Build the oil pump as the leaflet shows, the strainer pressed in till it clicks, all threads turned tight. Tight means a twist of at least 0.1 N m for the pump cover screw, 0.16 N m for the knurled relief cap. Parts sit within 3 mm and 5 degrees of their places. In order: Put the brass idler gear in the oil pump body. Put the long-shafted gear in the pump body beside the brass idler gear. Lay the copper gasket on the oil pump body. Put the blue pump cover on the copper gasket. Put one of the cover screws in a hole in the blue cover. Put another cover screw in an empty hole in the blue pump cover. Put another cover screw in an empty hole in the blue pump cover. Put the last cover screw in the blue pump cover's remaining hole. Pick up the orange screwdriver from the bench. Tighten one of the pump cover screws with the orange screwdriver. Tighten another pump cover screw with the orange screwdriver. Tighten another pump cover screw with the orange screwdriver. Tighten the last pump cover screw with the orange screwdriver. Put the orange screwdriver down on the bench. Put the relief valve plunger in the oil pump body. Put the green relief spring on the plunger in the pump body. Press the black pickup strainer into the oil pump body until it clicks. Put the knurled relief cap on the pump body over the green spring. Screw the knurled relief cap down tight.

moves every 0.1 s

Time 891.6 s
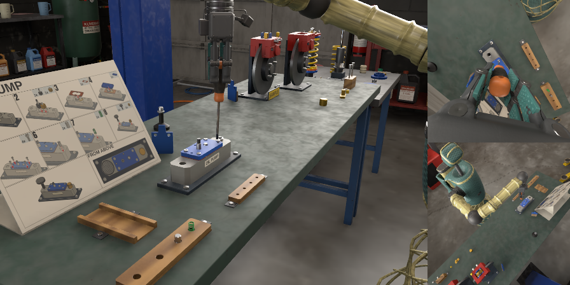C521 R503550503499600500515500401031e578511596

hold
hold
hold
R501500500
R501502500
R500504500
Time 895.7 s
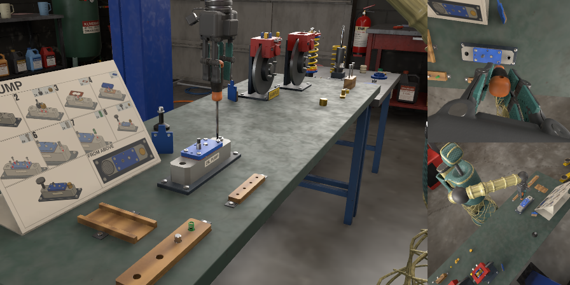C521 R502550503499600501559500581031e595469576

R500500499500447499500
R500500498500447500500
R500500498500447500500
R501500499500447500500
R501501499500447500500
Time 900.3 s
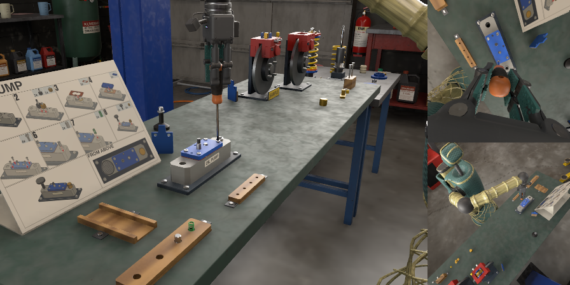C521 R502552503500600499478501597031e589482585

R500501501501553500500
R500501501501553500500
R500501501501553500500
R500501500501553500500
R500501500501553500500
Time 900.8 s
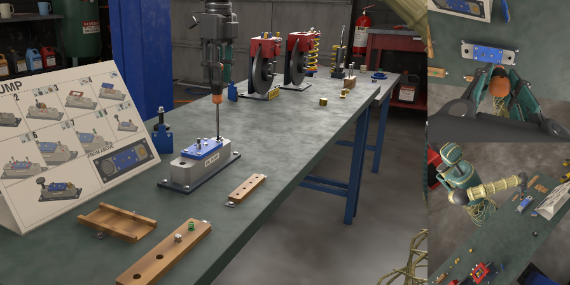C521 R502552503500600499562501579031e594470577

R500500500501553500500
R500500501501550501500
R500497501501531501500
R500495500501511501500
R500495500
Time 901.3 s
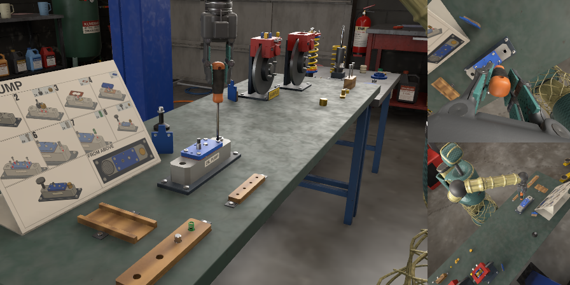C521 R502551503500600501599500513031e599461568

R500496500500496500500
R500497499500478500500
R499499499500458500500
R499501500500449500500
R499501500500447500500
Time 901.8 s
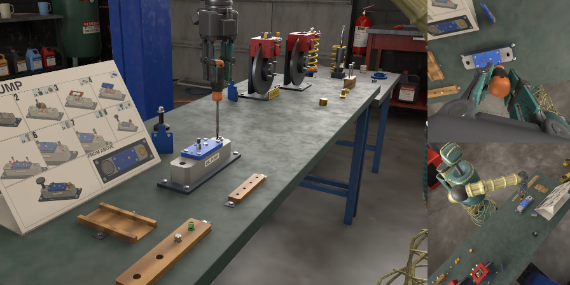C521 R502550503499600501585500552031e596467575

R500500498500447499500
R500500498501447499500
R500501498501447500500
R501501499500447500500
R501500499500447500500
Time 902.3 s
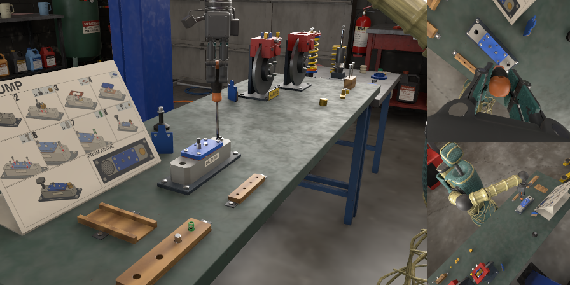C521 R502550503499600501494499600031e589480584

R501500499500447500500
R501500498500447499500
R501500499500447499500
R501500499500447500500
R501500499500447500500
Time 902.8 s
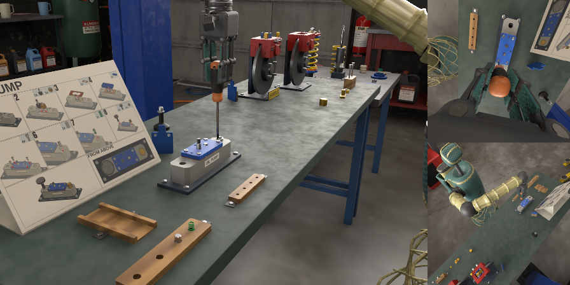C521 R502550503499600500413499549031e585491590

R501500499501447500500
R501501499501447500500
R501501499500447500500
R501500500500447499500
R501499501500447499500
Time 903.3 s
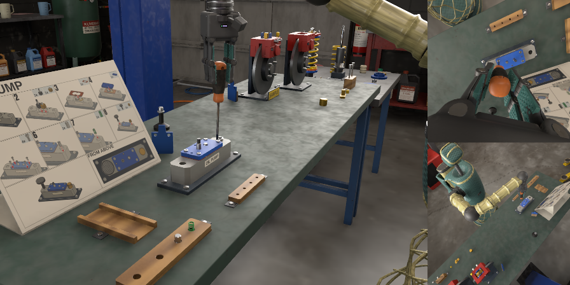C521 R503550502499600500411500455031e581501594

R501500500500447500500
R501500500500447500500
R501500501501447500500
R500500501500447500500
R500500501500450500500
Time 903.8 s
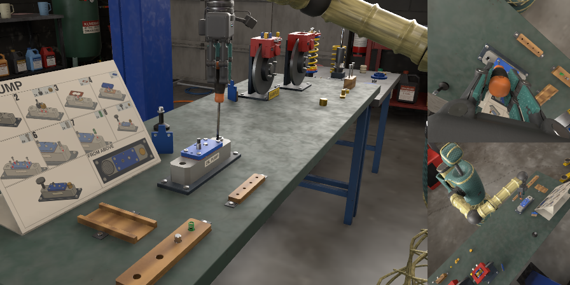C521 R503550503500600500489500401031e578510596

R500500500500469500500
R500500499500489500500
R500499499500498500500
hold
hold
R500499501
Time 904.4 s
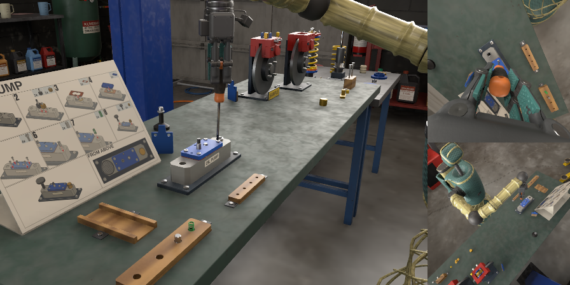C521 R503551503500600500517500401031e577512596

R501500501
R501502501
R500504500
R500504500
R500503500501504500500
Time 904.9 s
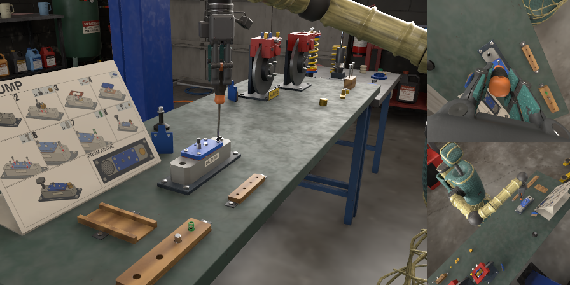C521 R503552503500600500517500401031e577512596

R500503499501522500500
R500503499500541500500
R500503499500551500500e504489498
R499503499501554500500
R499503499501554500500
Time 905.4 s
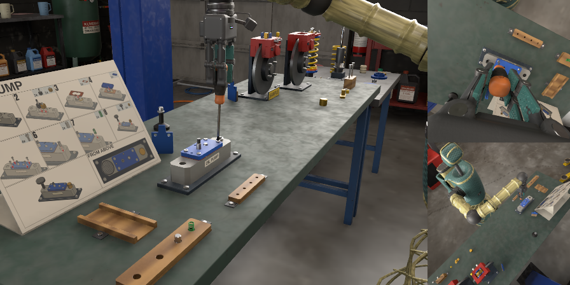C521 R503552503500600500449500414031e579507595

R499503500501554500500
R499503500501554500500
R498502500501554500500
R498502500501554500500
R499502500501554500500e505484494
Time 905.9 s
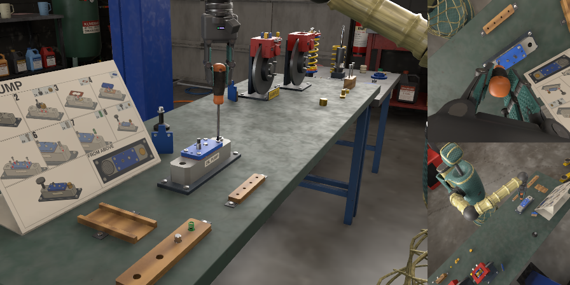C521 R503552503500600500400500496031e582498593

R499502501501554501500
R499502501501553501500
R499502501501553501500
R498502500501554501500
R498502501501554501500
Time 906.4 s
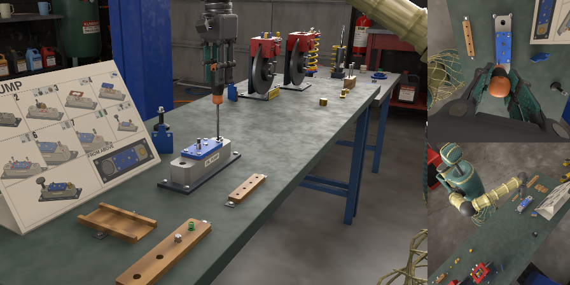C521 R502552503500600499434501575031e586488589

R499502501501553501500
R499502501502553501500
R500502501502553501500
R500501501502553500500
R500501502502553500500
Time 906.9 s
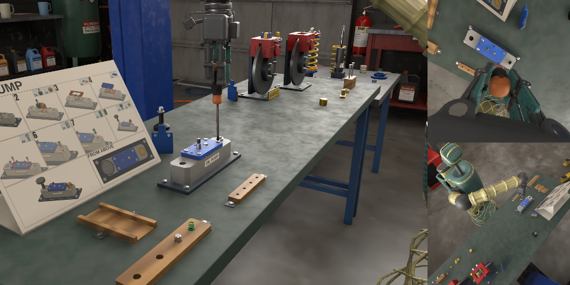C521 R502552503500600499536501593031e591477583

R500501502501553500500
R500501501501553500500
R500501500501553500500
R500500500501549500500
R500498500501531500500
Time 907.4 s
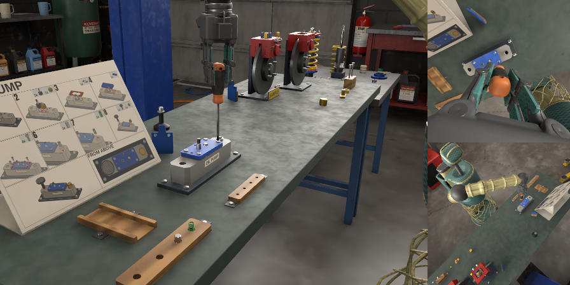C521 R502552504500600500597500523031e597465572

R500495500
R499494501501502501500
R500495500501497501500
R500498499500478500500
R500500499500458499500
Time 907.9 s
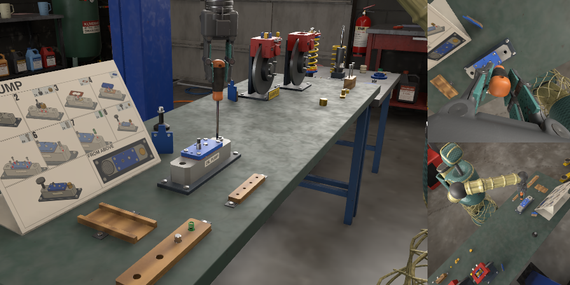C521 R502550503499600501597501526031e597464572

R499501500500449499500
R500501499500447500500
R500500498500447500500
R500500499501447500500
R500501499501447500500
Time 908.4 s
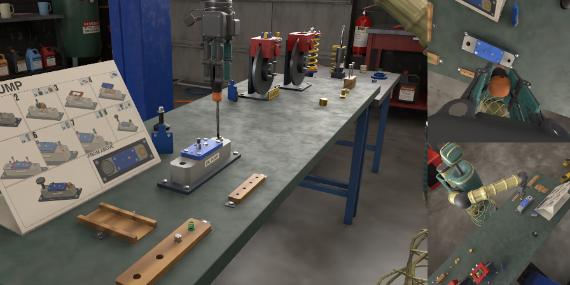C521 R502551503499600501533500595031e591477583

R500500498500447500500
R500500498500447499500
R501501499500447499500
R501501499500447500500
R501500499500447500500
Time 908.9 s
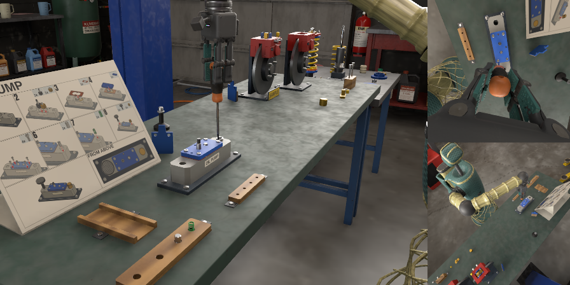C521 R502551503499600500439499579031e586489589

R501500499501447500500
R501500499501447500500
R501500499500447500500
R502500500500447499500
R501500500500447499500
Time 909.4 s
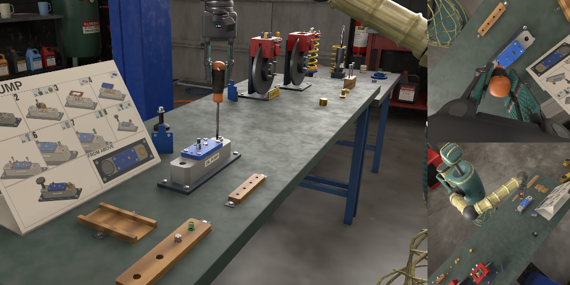C521 R503551503499600500400499502031e582499593

R501500499501447500500
R501500500501447500500
R501500500500446500500
R500500501500447500500
R500500501500447500500
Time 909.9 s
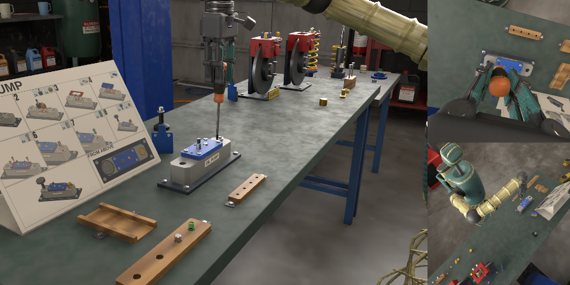C521 R503551503499600500443500418031e579507595

R501500500501447499500
R501500500501451499500
R500500500500469500500
R500499500500488500500
R500499500500498500500
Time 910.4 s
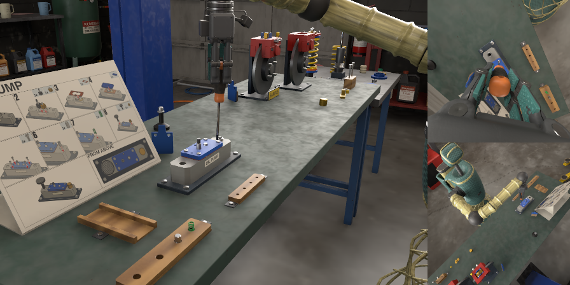C521 R503551504500600501517501401031e577513596

R500500499
hold
R501502500
R501504499
R500505499
